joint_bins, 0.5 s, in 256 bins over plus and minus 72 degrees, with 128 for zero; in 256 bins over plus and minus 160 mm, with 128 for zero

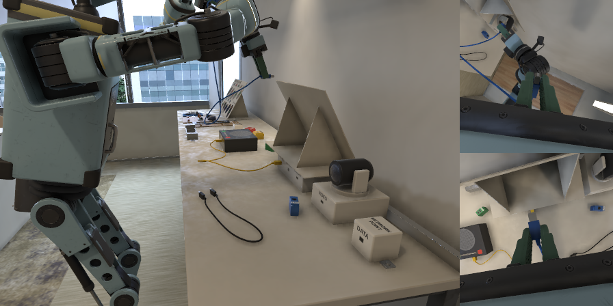R joints 113 15 -77 78 -106 99 -114, 582 -69 367, 38 -4 -93, -10 -99 0, 15. L joints 119 45 -56 95 114 -66 -90, 482 117 618, 37 -84 -40, 24 -34 91, 12. Torso joints 489. Base. Camera 199 -992 417, 26 91 -31, 96 -28 -1

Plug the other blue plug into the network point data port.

128 128 128 128 128 128 128 0 128 128 128 128 128 128 128 0 128 128 128 128
